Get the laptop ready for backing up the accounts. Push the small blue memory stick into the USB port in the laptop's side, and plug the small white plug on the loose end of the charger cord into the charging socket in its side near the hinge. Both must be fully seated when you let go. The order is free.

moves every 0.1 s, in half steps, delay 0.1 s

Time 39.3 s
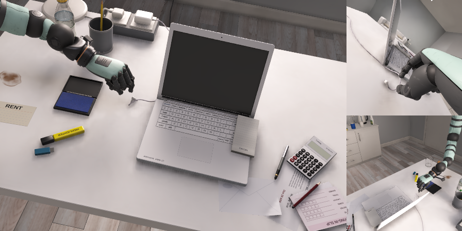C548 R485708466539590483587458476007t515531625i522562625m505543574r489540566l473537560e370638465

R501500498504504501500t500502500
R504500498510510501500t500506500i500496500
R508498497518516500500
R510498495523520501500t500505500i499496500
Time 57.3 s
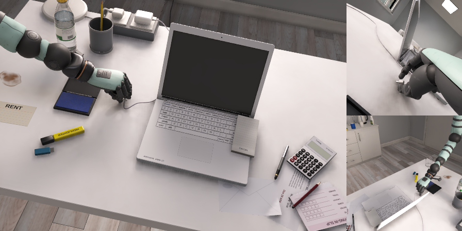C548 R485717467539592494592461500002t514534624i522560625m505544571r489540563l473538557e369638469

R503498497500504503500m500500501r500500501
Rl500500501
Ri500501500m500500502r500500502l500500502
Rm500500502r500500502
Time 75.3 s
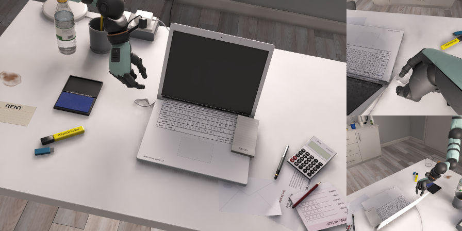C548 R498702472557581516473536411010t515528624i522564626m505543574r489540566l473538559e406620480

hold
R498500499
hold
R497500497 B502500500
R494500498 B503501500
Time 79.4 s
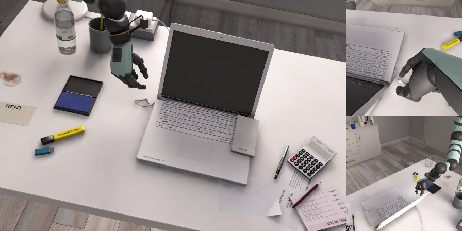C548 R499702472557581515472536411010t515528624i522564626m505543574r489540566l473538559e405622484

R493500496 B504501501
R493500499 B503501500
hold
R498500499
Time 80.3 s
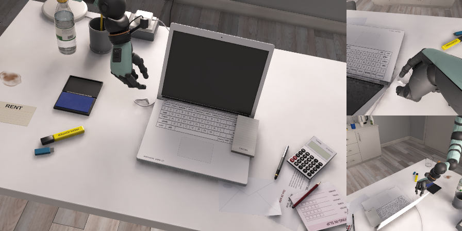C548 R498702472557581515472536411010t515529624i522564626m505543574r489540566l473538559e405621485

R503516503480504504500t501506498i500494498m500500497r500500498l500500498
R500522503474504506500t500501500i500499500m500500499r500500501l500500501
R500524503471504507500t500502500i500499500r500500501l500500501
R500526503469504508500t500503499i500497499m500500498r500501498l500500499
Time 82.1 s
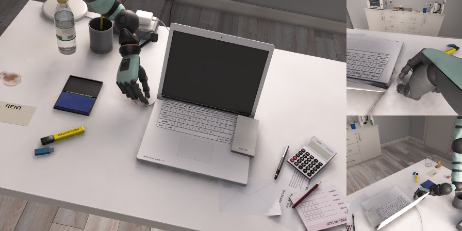C548 R501717469548584476465493406004t515532624i522561625m505543574r489540566l473537560e439623501

Rt500504500i500496500
Rt500504500i500495500
Rt500503500i500495500
Rt499500500i500498500
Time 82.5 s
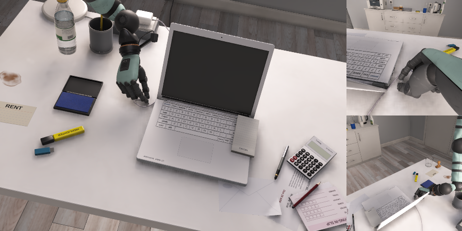C548 R501717469548584476465493406000t515536624i521557626m505543574r489540566l473537560e439623501

Rt501504499i500496498m500500499r500500499l500500499
R502502501t501505498i500495497m500500497r500500497l500500497
Rt501507498i499494498
Rm500500497r500500497l500500497
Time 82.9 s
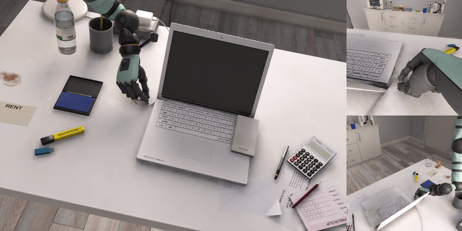C548 R501717469548584476465493406000t515537624i521555625m505543573r489540565l473537559e439623501

Rm500500497r500500497l500500498
Rm500500497l500500498
Rm500500497r500500497l500501498
Rt501506498i499493497m500500497r500501498
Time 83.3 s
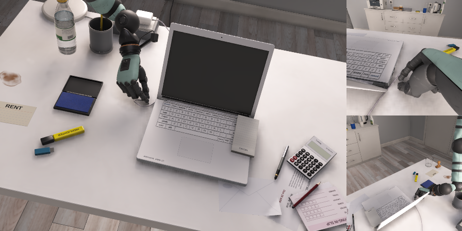C548 R501717470548584476465493406000t515538624i521555626m505543569r489540561l473537555e439622501

Rr500501498
Rm500501498r500501499l500501499
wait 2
Rt501503499i500497499
Rt500499500i500499500m500499501
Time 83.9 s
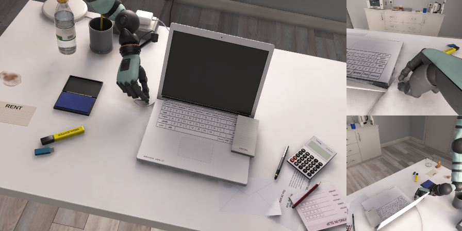C548 R501717470548584476465493406000t515537624i521554625m505544565r488542558l473539553e440622501

Ri500501500
hold
Rt500499500i500501500
Ri500501500
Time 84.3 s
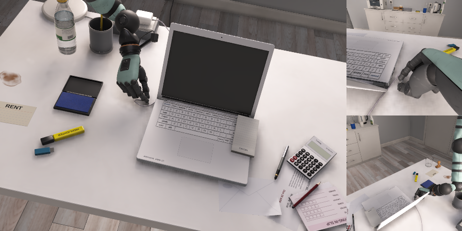C548 R501717470548584476465493406000t514536624i521556625m505544566r488542558l473539553e440622501

Rt500497500i500503500
Rt500498500
Ri500503500m500500501r500499502l500499502
Rm500500504r500499504l500499504
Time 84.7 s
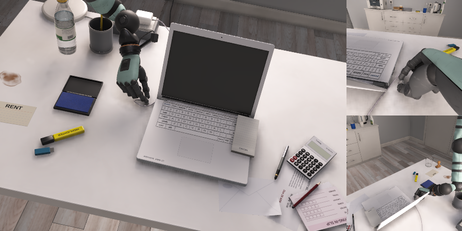C548 R501717470548584476465493406002t514534624i521558625m505543566r488542558l473539553e440622501

Rm500500506r500499505l500499504
Rt501499500i500501500m500500506r500499505l500499504
R497500500497498500500
R497500500494494498500r500500502
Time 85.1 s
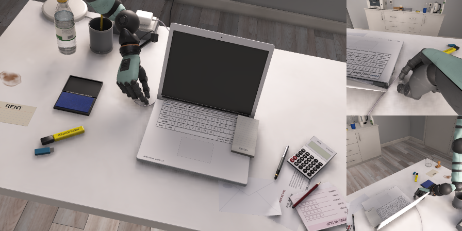C548 R501717470548584476465493406003t515533624i522560625m505543572r489540564l473538558e440622501

R497500500491492498500m500500501
R497500500491492498500
R499500502494494498500
R498500499497496500500
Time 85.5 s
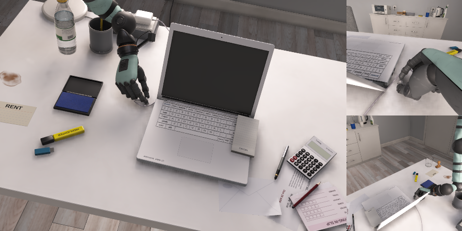C548 R501717470550582474470488405004t515532624i522560625m505543574r489540566l473537559e440622503

hold
hold
hold
R500500500496496502500t500503500i500497500
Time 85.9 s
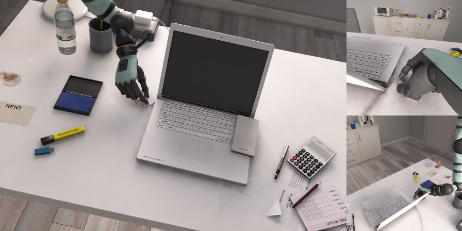C548 R501717469551582474472487405004t515532624i522560625m505543574r489540566l473537559e440622503

R500500500495492503500t500504500i500496500
Ri500495500
R498500499499498502500t500504500i500495500
Rt500504500i500495500
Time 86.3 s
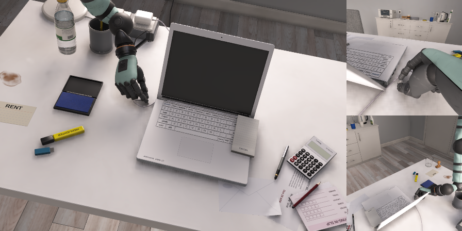C548 R501717469551582473475484404000t515536624i521556626m505543574r489540566l473537559e440622503

Rt500501500i500497499
Rt501504498i500495497m500500498r500500498l500501498
Rm500500497r500500497l500500497
Rt501508498i500493498m500500497
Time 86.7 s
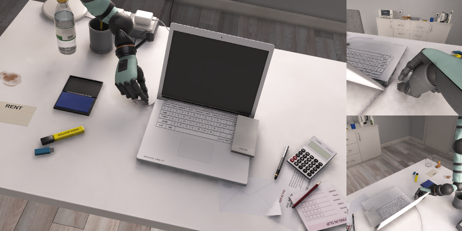C548 R501717469550582473476484404000t515536624i521555625m505543573r489540565l473538558e440622503

Rm500500497r500500497l500500498
Rm500500497r500500497l500501498
Rm500500497
Ri499492497m500500497r500501498l500501498
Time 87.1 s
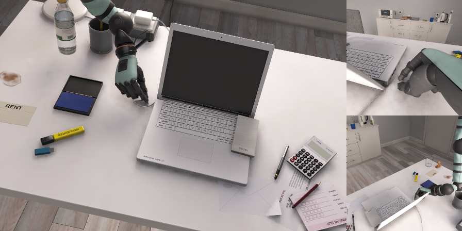C548 R501717469550582473476484404000t515537624i521555626m505543569r489540561l473538555e440622503

hold
Rt501505499i500494498
Rt500502500i500498500m500500501l500500501
Rt500500499i500501500r500499501
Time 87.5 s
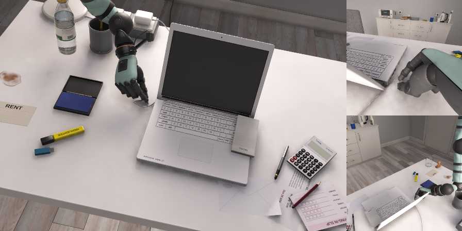C548 R501717469550582473476484404000t515537625i521554626m505543567r488541559l473539553e440622503

Rt500499500
Ri500501500
Rt500499500i500501500
Rt500497500i500503500
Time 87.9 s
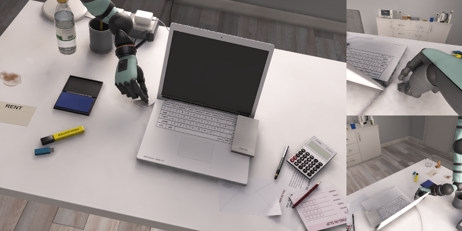C548 R501717469550582473476484404000t514536625i521556626m505543568r489540560l473539555e440622503

Rt500496500i500504500
Rt500497500i500504500m500500502r500500501l500499501
Rt500499500m500500504r500500503l500499503
Rt501500500m500500505r500500504l500499504
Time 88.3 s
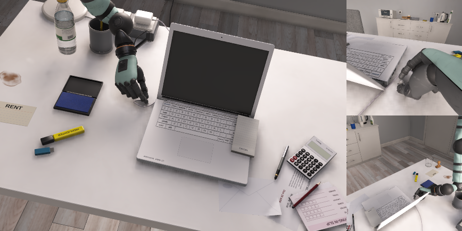C548 R501717469550582473476484404004t514532624i522560626m505543569r489540561l473538555e440622503

Rr500500504
Rm500500502l500500502
Rm500500501
Rm500500501r500500501
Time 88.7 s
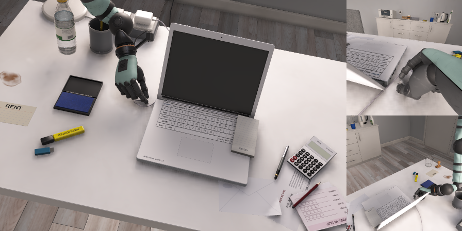C548 R501717469550582473476484404005t515532625i522561626m505543573r489540565l473538559e440622503

R497502500
R496502502
R496502502
hold
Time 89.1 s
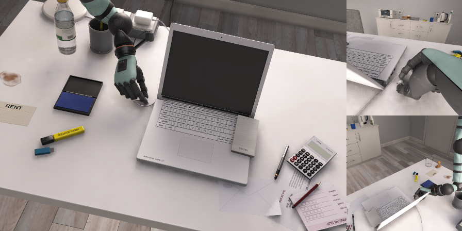C548 R500717470550582473476484404005t515532625i522561626m505543574r489540566l473538559e440622504

hold
R501500498500494500500
R500498497499488502500
R498500496500484503500
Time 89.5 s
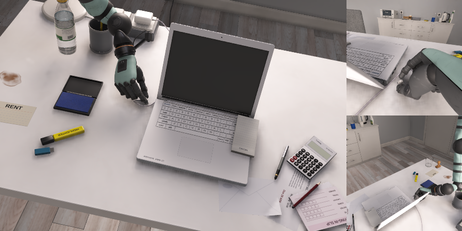C548 R500717470551582475479484404005t515532625i522561626m505543574r489540566l473538559e439622503

R501500498500482503500
R500500497499484502500
R500500500499486502500
hold
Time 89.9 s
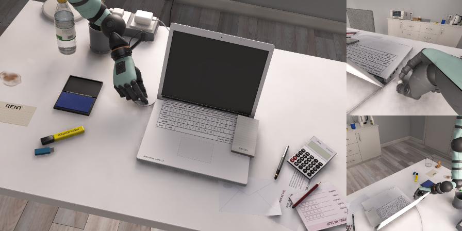C548 R500717469552583481491483402005t515532625i522561626m505543574r489540566l473538559e433624497

hold
hold
hold
Rt500502500i500497500
Rt500505500i500493500
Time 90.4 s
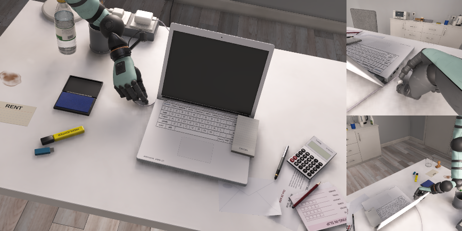C548 R500717469552583482493483402005t515532625i522561626m505543574r489540566l473538559e431624496

Rt500505500
Rt500505500i500493499
Rt500502499
Rt500506498i499492497m500500498r500500498l500500499
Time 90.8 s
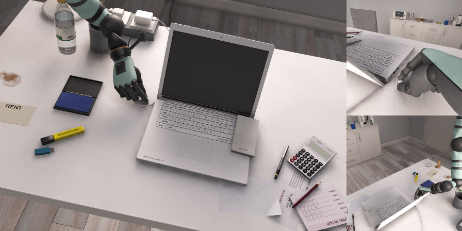C548 R500717469552583481493483402000t515536625i521555626m505543574r489540566l473538559e431624496

Rt501507497m500500497r500500497l500500497
Rt501509498i499492497m500500497
Rt502508498m500500497r500500497
Rm500500497r500500497l500500498
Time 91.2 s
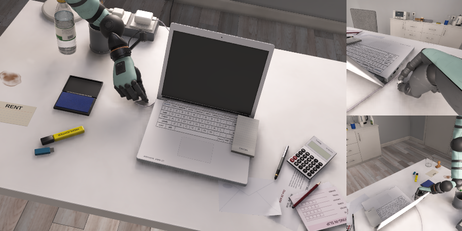C548 R500717469552583481493483402000t514537624i521554626m505543571r489540563l473538557e431624496

Rm500500497l500500498
Rm500500497r500501497l500500498
hold
hold
R498500499506500505500t503507498m500501498r500501499l500501499
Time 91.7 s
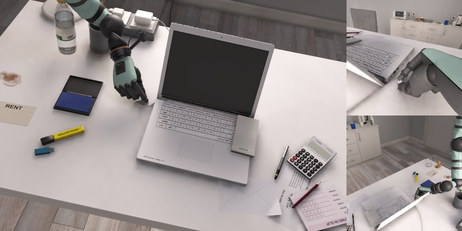C548 R500717469552583482493483402000t514537624i521554626m505543567r488541559l473538554e431624496

R498500499515502510500
R497498497521502515500
R498498499526502519500
R498498499524500521500
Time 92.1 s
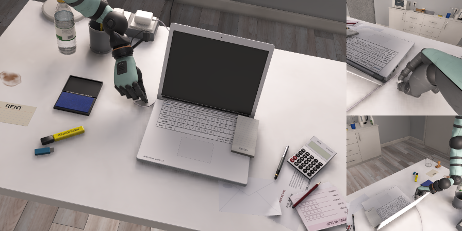C548 R500717470544589491492494400000t515537624i521555626m505544565r488542558l473539553e426624492

R501498498521498518500
R500498500515496516500
R500500500511496512500
R500500500511496512500
